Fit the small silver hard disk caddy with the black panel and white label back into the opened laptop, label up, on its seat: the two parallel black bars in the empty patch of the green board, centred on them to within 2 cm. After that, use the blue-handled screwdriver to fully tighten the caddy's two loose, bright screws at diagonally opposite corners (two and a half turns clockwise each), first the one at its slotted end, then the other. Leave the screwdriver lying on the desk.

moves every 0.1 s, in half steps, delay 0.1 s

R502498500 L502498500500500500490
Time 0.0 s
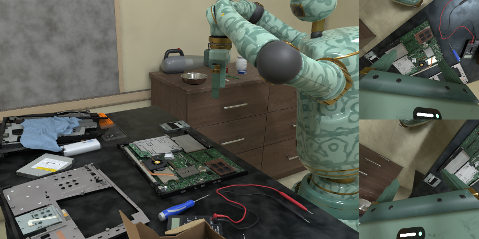C522 R543573578500600500474500404110e583525638 L529573491499600500474500403110e553538426

L496504512500498500500
L490512527500496502500
R500500500 L478524549497492504500
L469534570497488506500
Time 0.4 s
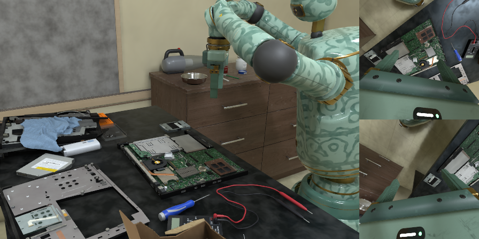C522 R544573578500600500474500404110e583525638 L527575495498600500476499403100e551538428

L460540585497484508500
L457544594496478512500
L454548600498474514500
L453548602497472516500
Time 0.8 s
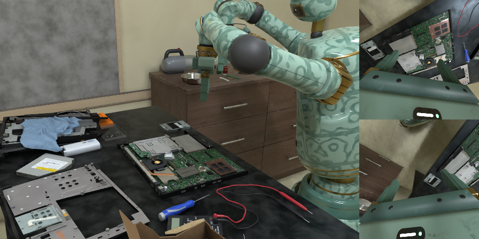C522 R543573578500600500474500404110e583525638 L519584513493600495489495401100e541536443

L453548602497470518500
L453548602499470518500
L451548602499470518500e474520609
L451548602501470520500e480530612
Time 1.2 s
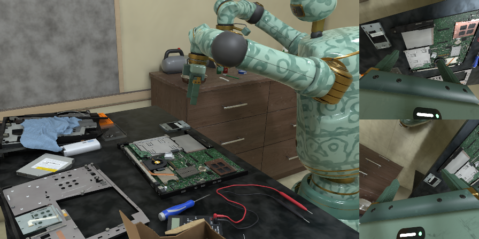C522 R543573578500600500474500404110e583525638 L509594534484598491511492401100e532537465

L451548602501470520500e489532618
L451548602501472518500
L453548602501474518500
L454550598503476517500
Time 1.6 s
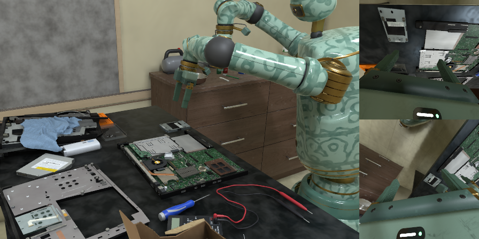C522 R543573578500600500474500404110e583525638 L498604555474595485533494406100e530543490

L460554587504482515500
L469558568502486512500
L481556544503492509500
L491546521503496505500
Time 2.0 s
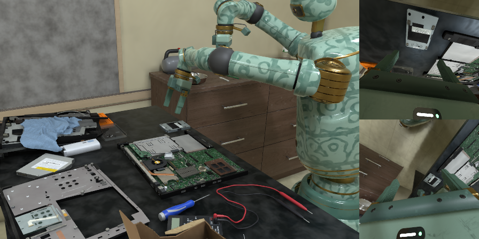C522 R543573578500600500474500404110e583525638 L491616571468593482545498411100e535554513

L495530505
hold
L500500500500500502500
hold
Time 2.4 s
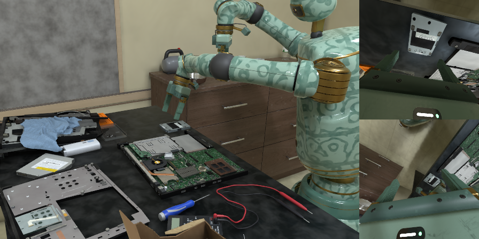C522 R543573578500600500474500404110e583525638 L490621573467593483546500411100e536559517

hold
L497510495
L488526488
L482542483
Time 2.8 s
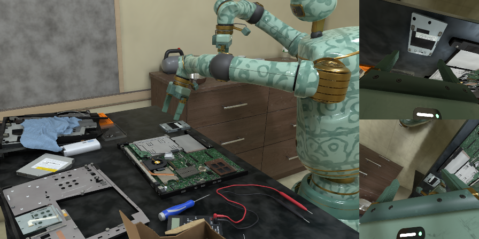C522 R543573578500600500474500404110e583525638 L489623572467593483546500411100e536560517

L479550482
L482546487
L487534492
L495518495
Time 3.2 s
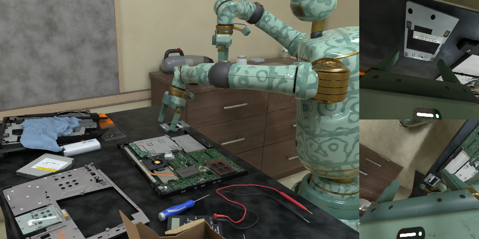C522 R543573578500600500474500404110e583525638 L485632569467593482546499411100e536566516

L498506498
hold
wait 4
L502496500
hold
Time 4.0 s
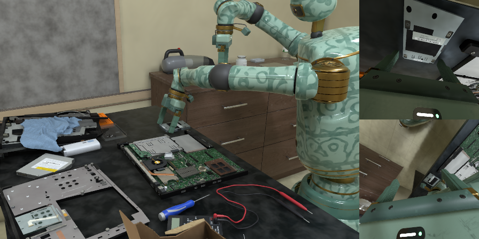C522 R543573578500600500474500404110e583525638 L485634569467593483546500411100e536568516

hold
hold
L500500498
L500502498
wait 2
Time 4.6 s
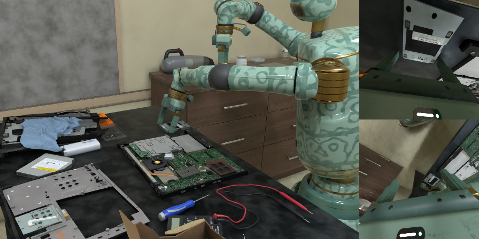C522 R543573578500600500474500404110e583525638 L485634569467593483546500411100e536568516

L502498500
hold
L502498500500500500460
L500498500500500500460
L500498500500500500460
L502498500500500500490
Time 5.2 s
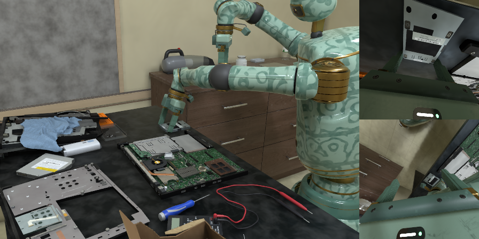C522 R543573578500600500474500404110e583525638 L485634569467593482546500411080e536568516

L502496500500500500490
L502478500500500500490
L503456496
L504434486
L510426473e480442458
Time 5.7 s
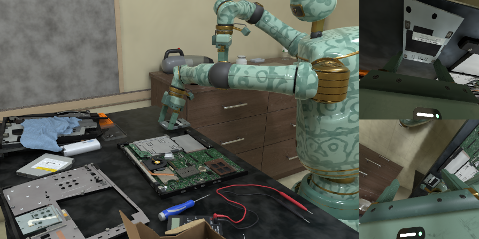C522 R543573578500600500474500404110e583525638 L485630569467593482546500411080e536565515

L516434452
L525452431
L533470410
L539484397
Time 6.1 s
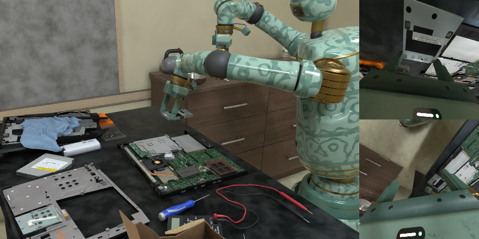C522 R543573578500600500474500404110e583525638 L488617560466593483546500411080e531554502

L540492387
L543494383
L543494381
L543492381
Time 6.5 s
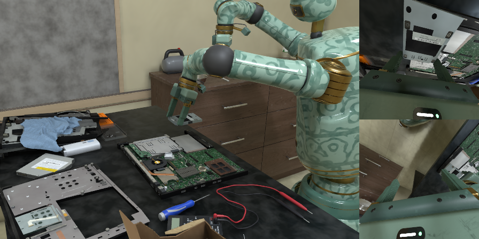C522 R543573578500600500474500404110e583525638 L496615538466593483545501411080e528547478

L543494381
L543496383
L539504395
L534514412
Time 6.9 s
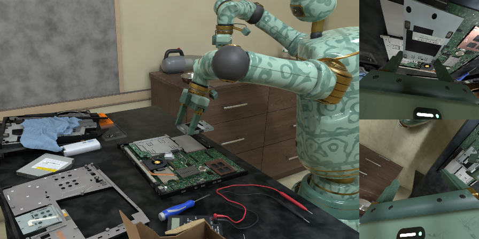C522 R543573578500600500474500404110e583525638 L504614514466593483546501411080e533545454

L525532435
L517544456
L510548477
L505540493
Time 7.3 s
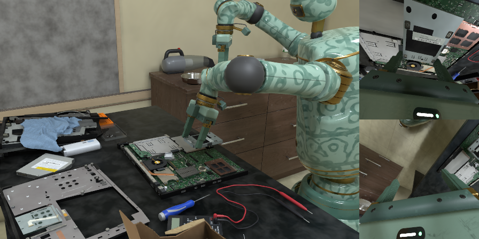C522 R543573578500600500474500404110e583525638 L510620499467593483546500411080e538549440

L502522498
hold
hold
hold
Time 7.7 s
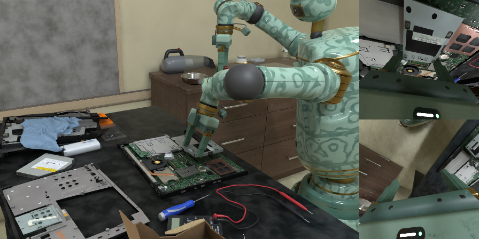C522 R543573578500600500474500404110e583525638 L510626498467593483546500411080e538552440

L502512502
L502526502
L502528502
L502522502
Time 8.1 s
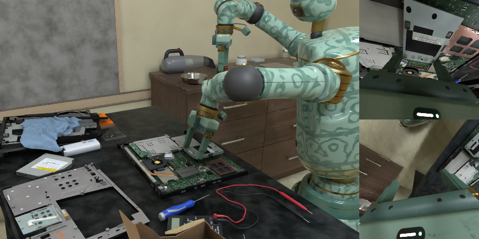C522 R543573578500600500474500404110e583525638 L510629499467593482546500411080e537554441

L504512501
hold
hold
L500500500
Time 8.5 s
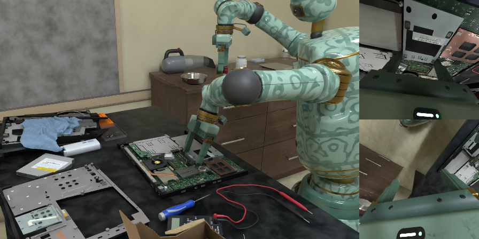C522 R543573578500600500474500404110e583525638 L510632499467593483546500411080e537556441

L500500500500500500510
L500500500500500500505
hold
hold
L500496500
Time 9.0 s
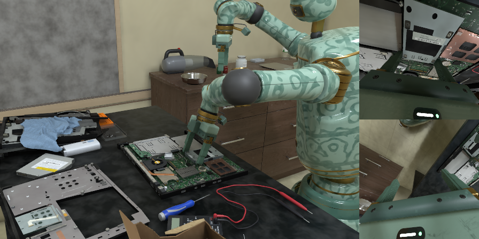C522 R543573578500600500474500404110e583525638 L510632499467593483546500411085e537556441

L500478500
L500458498
L500438490
L498430477502498498500
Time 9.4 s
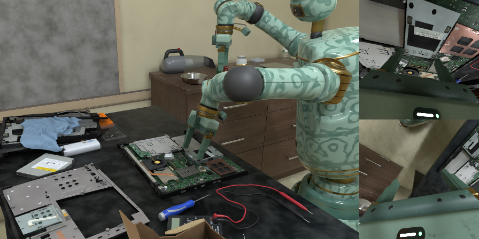C522 R543573578500600500474500404110e583525638 L510626498467593483546500411085e538553440

L492438460505498495500
L489452444505496493500
L484470423506494491500
L481482406507492491500
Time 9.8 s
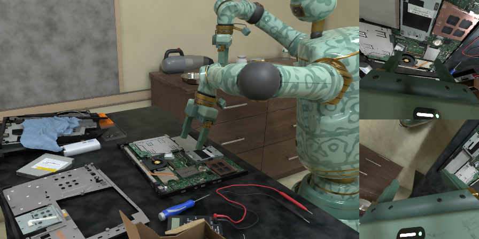C522 R543573578500600500474500404110e583525638 L508614489471595485548501412085e545549431

L479490391508492487500
L479492387508490485500
L478492385511490483500
L478492385511490483500
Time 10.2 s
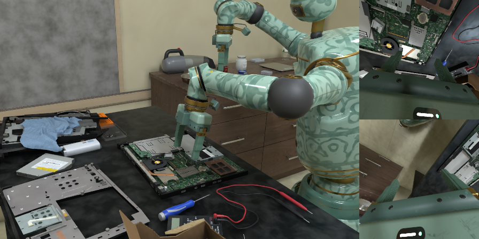C522 R543573578500600500474500404110e583525638 L504612466481598490553502415085e558554417

L478492385509490483500
L478492385508490485500
L477494389506490487500
L478500395504492488500
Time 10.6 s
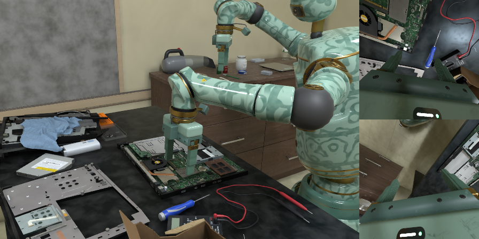C522 R543573578500600500474500404110e583525638 L499611442494600497559502420085e567558411

L483512416503494492500
L487524439501496494500
L493534467
L498534488e496498501
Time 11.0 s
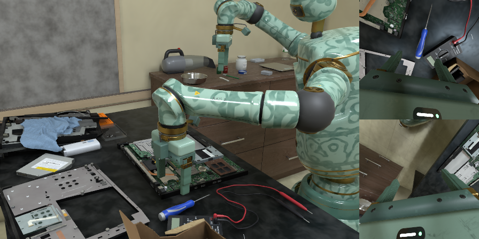C522 R543573578500600500474500404110e583525638 L496614426500600500563500422085e567559411

L500522498500500500500
L500506500
hold
hold
